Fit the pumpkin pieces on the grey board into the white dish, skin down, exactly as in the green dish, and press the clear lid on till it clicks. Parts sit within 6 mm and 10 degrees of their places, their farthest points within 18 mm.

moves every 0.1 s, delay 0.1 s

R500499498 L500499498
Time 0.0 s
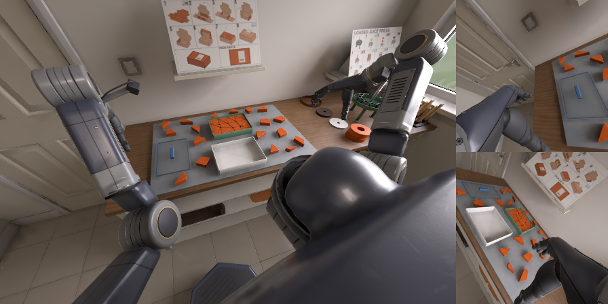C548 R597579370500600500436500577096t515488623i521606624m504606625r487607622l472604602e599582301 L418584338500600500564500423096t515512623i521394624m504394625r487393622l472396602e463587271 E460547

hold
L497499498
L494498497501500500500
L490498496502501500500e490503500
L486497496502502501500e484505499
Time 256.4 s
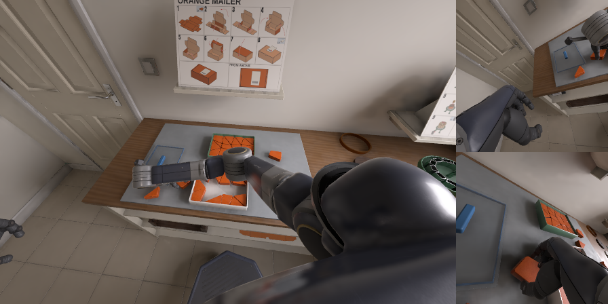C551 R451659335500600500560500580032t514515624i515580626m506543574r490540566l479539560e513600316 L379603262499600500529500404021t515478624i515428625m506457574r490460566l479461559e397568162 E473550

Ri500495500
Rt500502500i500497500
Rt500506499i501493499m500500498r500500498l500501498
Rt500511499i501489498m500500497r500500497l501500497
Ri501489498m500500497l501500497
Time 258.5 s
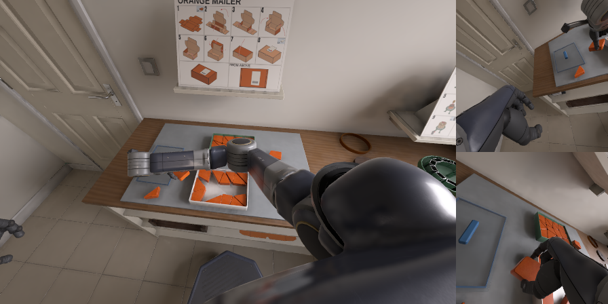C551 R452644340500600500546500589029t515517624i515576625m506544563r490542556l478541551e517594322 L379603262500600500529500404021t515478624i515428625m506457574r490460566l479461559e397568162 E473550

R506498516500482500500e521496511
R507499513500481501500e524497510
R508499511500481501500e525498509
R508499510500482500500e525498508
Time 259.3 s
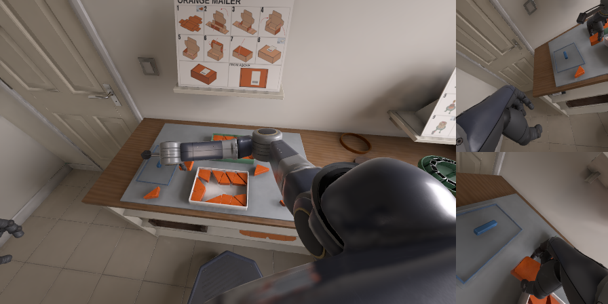C551 R457644350500600500492500600029t515517624i515576625m506544563r490542556l478541551e538591329 L379603262500600500529500404021t515478624i515428625m506457574r490460566l479461559e397568162 E473550

R509499509500481501500e526496503
R510499506500482500500e526496502
R512500503500482500500e527497500
R514500500500482501500e529497499
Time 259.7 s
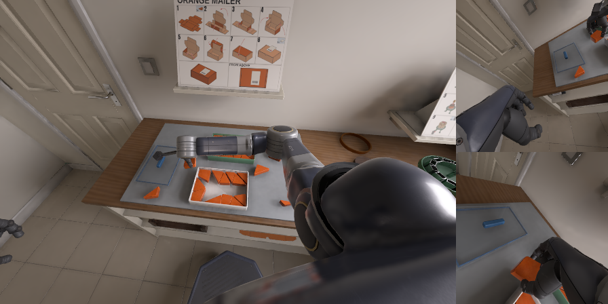C551 R461644353500600500464500593029t515517624i515576625m506544563r490542556l478541551e550590330 L379603262500600500529500404021t515478624i515428625m506457574r490460566l479461559e397568162 E473550

R515499497500481501500
R515499496500481500500
R515499496500482500500
R516499495500482500500
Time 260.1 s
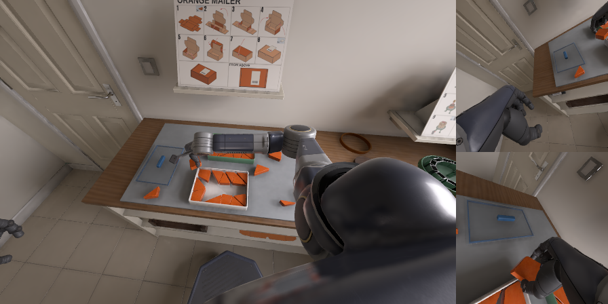C551 R467644352500600500439500579029t515517624i515576625m506544563r490542556l478541551e562588328 L378603262500600500529500404021t515478624i515428625m506457574r490460566l479461559e397568162 E473550

R517499494500482500500e526490496
R518499491500481500500e525487496
R520499488500481500500
R521500485499482500500
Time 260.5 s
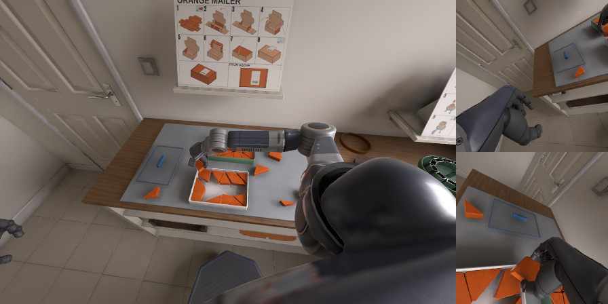C551 R474644348500600501419500559029t515517624i515576625m506544563r490542556l478541551e574583326 L378603262500600500529500404021t515478624i515428625m506457574r490460566l479461559e397568162 E473550

R521499484499482500500
R521499484500481500500
R521500484500481500500e521483493
R522500482500481500500
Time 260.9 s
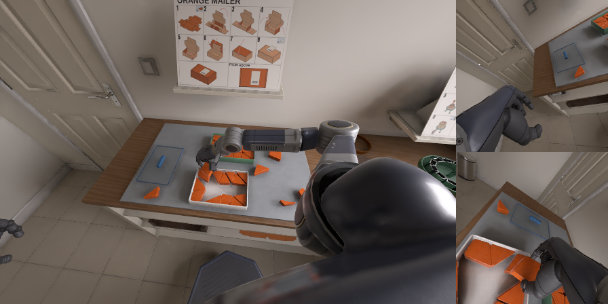C551 R483644341500600500406500534029t515517624i515576625m506544563r490542556l478541551e584578322 L378603262499600500529500404021t515478624i515428625m506457574r490460566l479461559e397568162 E473550

R523500481500481500500
R524500478500481500500
R525500476500482500500
R525501476500482500500
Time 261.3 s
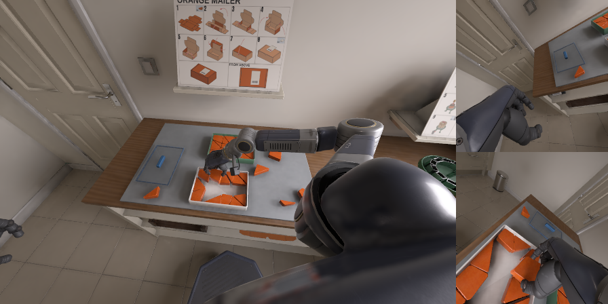C551 R493644332500600501400500507029t515517624i515576625m506544563r490542556l478541551e593574316 L378603262499600500529500404021t515478624i515428625m506457574r490460566l479461559e397568162 E473550

R523501477500483500500
R518501482500487500500e511499489
R511500488499491500500
R506500495
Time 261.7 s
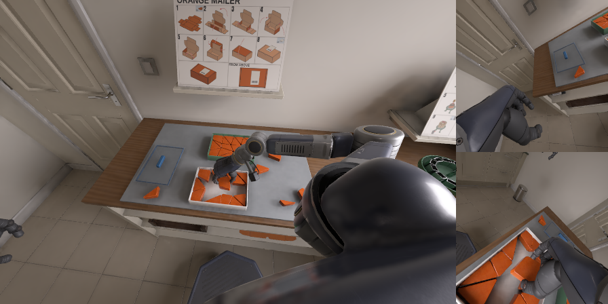C551 R500644325499600501401499489029t515517624i515576625m506544563r490542556l478541551e598575311 L378602263499600500529500404021t515478624i515428625m506457574r490460566l479461559e396568162 E473550

hold
hold
R500499499
hold
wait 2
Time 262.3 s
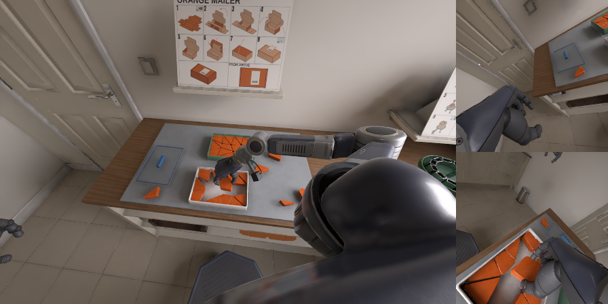C551 R501644324499600500401499487029t515517624i515576625m506544563r490542556l478541551e599575310 L378602262499600500529500404021t515478624i515428625m506457574r490460566l479461559e396568162 E473550

R502504499
R503510499501499499500
R502513499
R501514499500499500500
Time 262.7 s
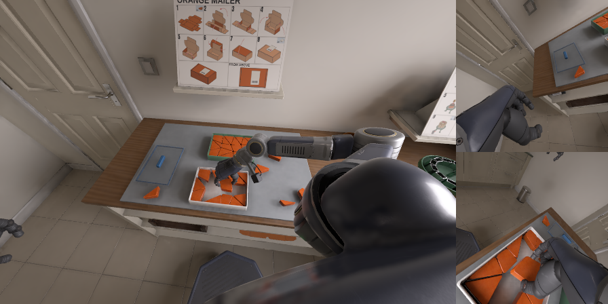C551 R502647324500600500401500486029t515517624i515576625m506544563r490542556l478541551e599576310 L378602262499600500529500404021t515478624i515428625m506457574r490460566l479461559e396568162 E473550

R501513499
R501511499
R500511499
R500511499
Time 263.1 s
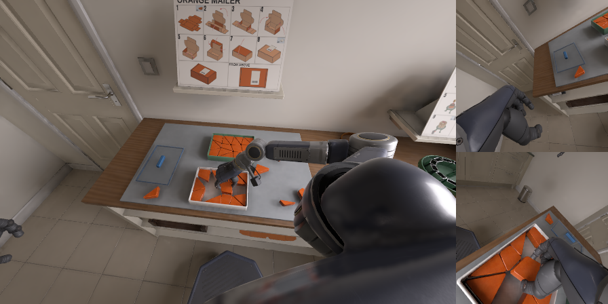C551 R502653324500600500401500485029t515517624i515576625m506544563r490542556l478541551e598579310 L378602262499600500529500404021t515478624i515428625m506457574r490460566l479461559e396568162 E473550

R500510499
R500507500
R500503499
hold
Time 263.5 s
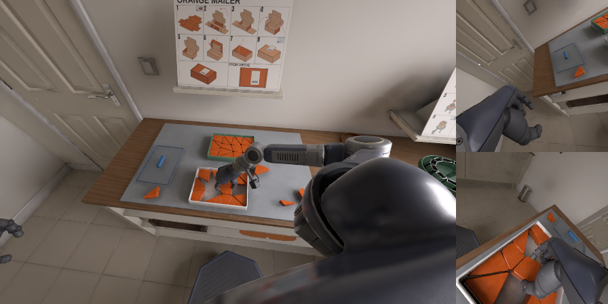C551 R501657324500600500401500485029t515517624i515576625m506544563r490542556l478541551e597582309 L378602262499600500529500404021t515478624i515428625m506457574r490460566l479461559e396568162 E473550

hold
hold
R501500500t500506499i500494499
Rt499500500i500499500
Rt500499500i500501500
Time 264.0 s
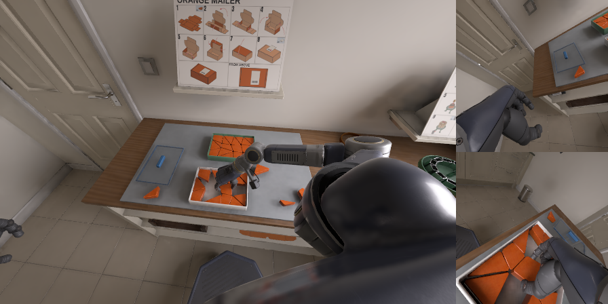C551 R501657324500600500401500485029t515516624i515576625m506544563r490542556l478541551e597582309 L378602262499600500529500404021t515478624i515428625m506457574r490460566l479461559e396568162 E473550

Rt500497500i500503500
Rt500497500i500504500
Rt500496500i500504500m500499503r500499502l500499502
Rt500498500m500500506r501497503l500499504
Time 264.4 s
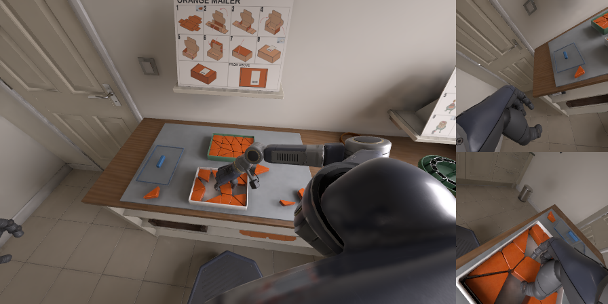C551 R501657324500600500401500485034t514513624i515580625m506544563r490542556l478541551e597582309 L378602262499600500529500404021t515478624i515428625m506457574r490460566l479461559e396568162 E473550

Rm500498507r500499506l500499503
R500498499m500500506l501499505
R500494499m500500505r500499503e500495502
R501487499m500501504r500500502l501499504e501491502
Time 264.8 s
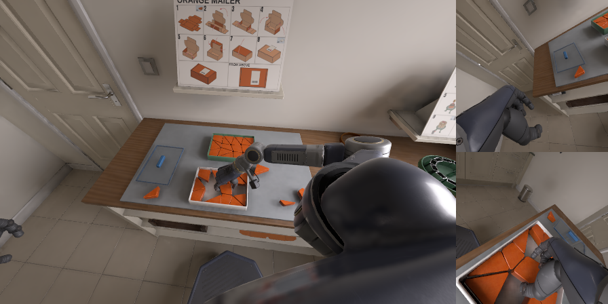C551 R501657324500600500401500485036t514511624i515582625m506543570r490540562l478540555e597582309 L378602262499600500529500404021t515478624i515428625m506457574r490460566l479461559e396568162 E473550

R501478499r500500502l500500502e503486502
R501475499r500501503e503485502
R500476499r500500502l500500501
R501483499
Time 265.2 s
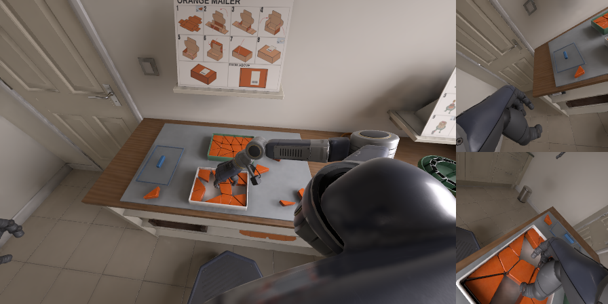C551 R501648324500600500401500485036t515511624i515582625m506544574r490540565l478539559e599576310 L378603262499600500529500404021t515478624i515428625m506457574r490460566l479461559e397568162 E473550

Rr500500501
hold
hold
hold
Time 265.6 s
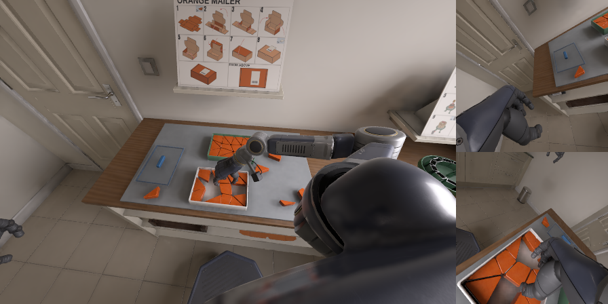C551 R501645324500600500401500485036t515511624i515582625m506544574r490540566l478539560e599575310 L378603262499600500529500404021t515478624i515428625m506457574r490460566l479461559e396568162 E473550

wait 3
R504496501500503500500 L505503504t500509500i500491500
R510491504500506500500 L509509511500499500500t500512500i500488500
R518484508500511500500 L516516520500498500500
R524479511500515500500e520482479 L521522528500497500500
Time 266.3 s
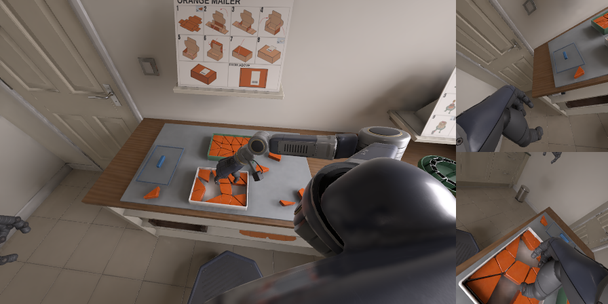C551 R503643325500600500401500490036t515511624i515582625m506544574r490540566l478539560e601574308 L380605265500600500529500404031t515485624i515421626m506457574r490460566l479461559e395569163 E473550

R527476513500518500500e520479476 L524525532500497500500
R528475514500519500500e520479473 L526526534500497500500
R529474514500519500500e517481472 L526527534501497500500
R529474514500518500500e516480472 L525527534501497501500
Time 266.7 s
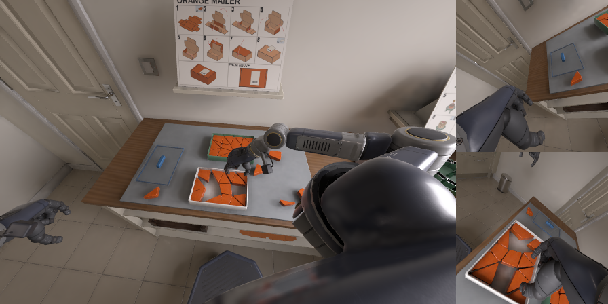C551 R516632331500600500402500519036t515511624i515582625m506544574r490540566l478539560e611564294 L391617280500600499534499406039t515490624i515416625m506457574r490460566l479461559e384574181 E473550

R528474514500518500500e512480474 L525527533500497501500
R528474513500519500500e511479473 L525526534500497500500
R529475513500519500500e508480474 L525527534501496500500
R529475514500519500500e506481476 L525527534501497500500
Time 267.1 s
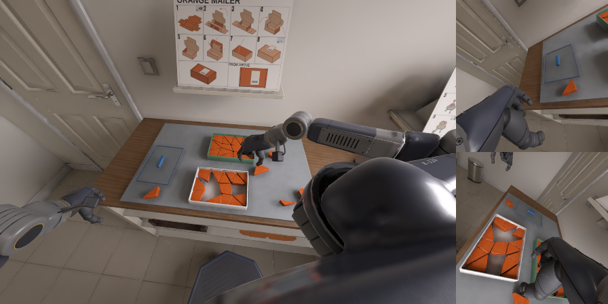C551 R528620337500600500411500546036t515511624i515582625m506544574r490540566l478539560e616554282 L402629296500600499538500408039t515490624i515416625m506457574r490460566l479461559e379582202 E473550

R529475513500519500500e503481478 L525527533500497500500
R529474513500518500500e502478478 L525526533500497500500
R527475513500517500500e500481482 L524526532501497500500
R525477512500516500500e501491485 L522524530501497500500
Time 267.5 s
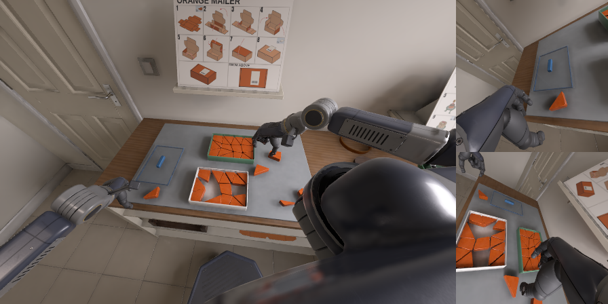C551 R541609343500600500428500569036t515511624i515582625m506544574r490540566l478539560e617546272 L414641310500600499542499409039t515490624i515416625m506457574r490460566l479461559e382592222 E473550

R519483509500513500500e501501492 L516518522
R512489505500508500500e501503496 L510511514501499501500
R505494501500504500500e500502500 L505505506
hold
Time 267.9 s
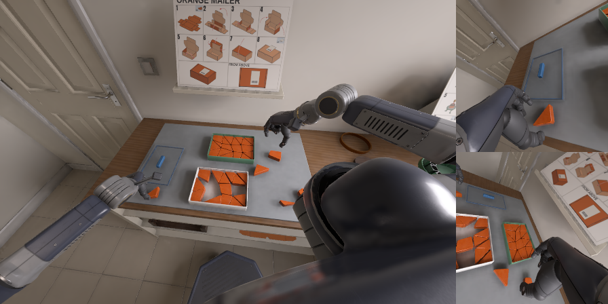C551 R548603347499600500440500580036t515511624i515582625m506544574r490540566l478539560e617546269 L420648319499600500545500411039t515490624i515416625m506457574r490460566l479461559e385595231 E473550

hold
hold
R500500499
hold
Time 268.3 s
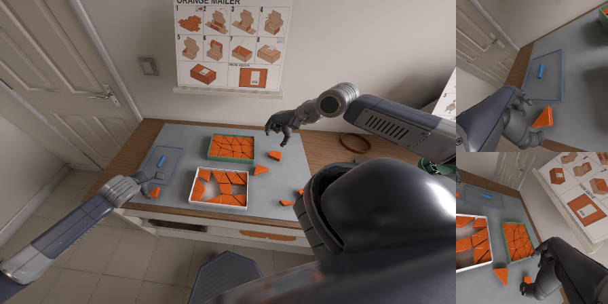C551 R548603347500600500441500580036t515511624i515582625m506544574r490540566l478539560e617547269 L420649320499600500545501411039t515490624i515416625m506457574r490460566l479461559e386595231 E473550

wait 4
R499499498 L499500499
hold
hold
hold
L499506498t500494500i500505500
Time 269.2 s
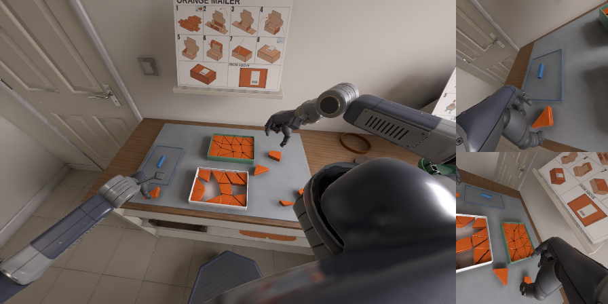C551 R548603347500600500440500580036t515511624i515582625m506544574r490540566l478539560e617547269 L420649320499600500545501411039t515490624i515416625m506457574r490460566l479461559e385595231 E473550

L499513498
L499518499i500505500
L500520499500499499500t500496500i500505500
L500516498t500497500i500505500
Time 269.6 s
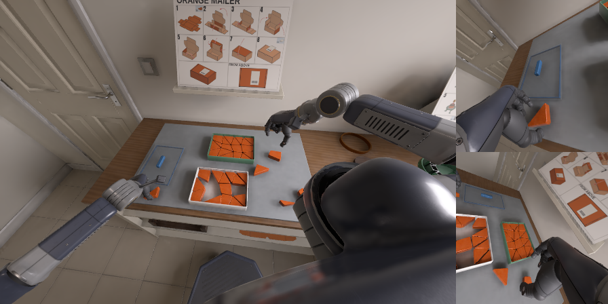C551 R548603347500600500440500580036t515511624i515582625m506544574r490540566l478539560e617547269 L419655319500600500545500411031t515485624i515421625m506457574r490460566l479461559e387598230 E473550

L500509499500500500500t500497500i500505500
L499504499t500497500i500505500
Lt500497500i500505500
Lt500496500i500505500
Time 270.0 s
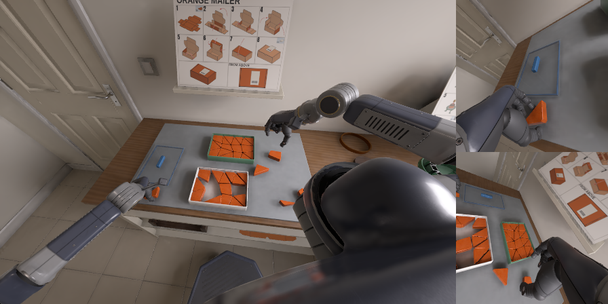C551 R548603347500600500440500580036t515511624i515582625m506544574r490540566l478539560e617547269 L419659319500600500545500411024t515481624i515427626m506457574r490460566l479461559e388600229 E473550

Li500505500
Lt500496500i500505500
Li500505500
Lt500497501i500506500
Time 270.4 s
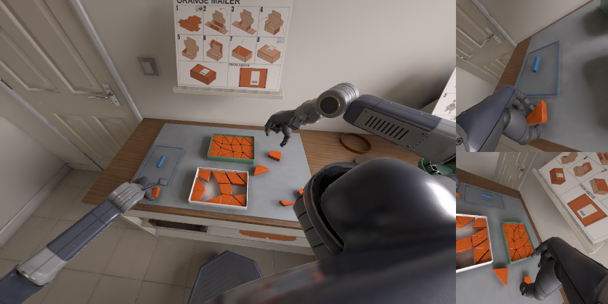C551 R548603347500600500440500580036t515511624i515582625m506544574r490540566l478539560e617547269 L419659319500600500545500411017t515477624i515433626m506457574r490460566l479461559e388600229 E473550

Lt500497501i500506500
Lt500496500i500506500
L500499499i500504499
L500495499t500492498i501508497m500500498r500500498l500499498
